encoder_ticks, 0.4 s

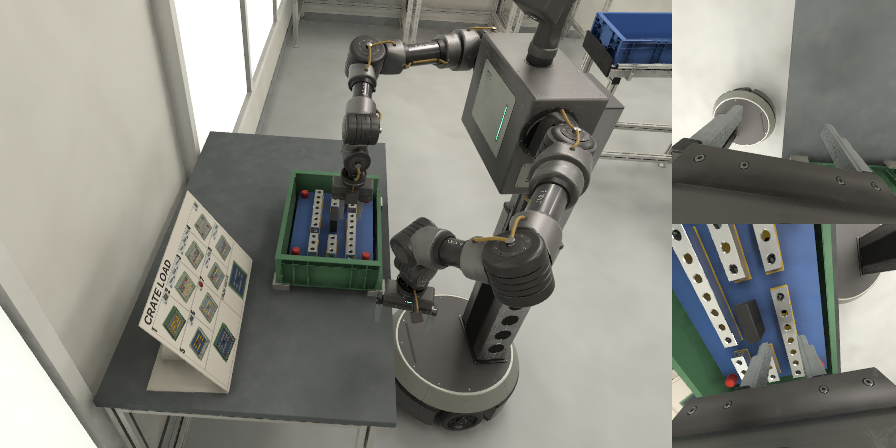R joints 92 -8 -110 83 -70 5 99, 481 40 148, 0 0 -100, -99 15 0, 38. L joints 94 59 -123 121 -63 -13 -139, 390 391 112, 0 0 -100, 96 -30 0, 110. Torso joints 872. Base. Camera 665 1077 1096, -10 -72 -68, -99 9 5
3096,1958,797,2988,1249,2100,3178,38,3119,2718,649,3420,1330,1904,465,110,872,0,0,2048

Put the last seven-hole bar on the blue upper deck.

3185,2082,766,3104,1280,2148,3162,38,3118,2717,649,3420,1330,1903,466,110,872,0,0,2048
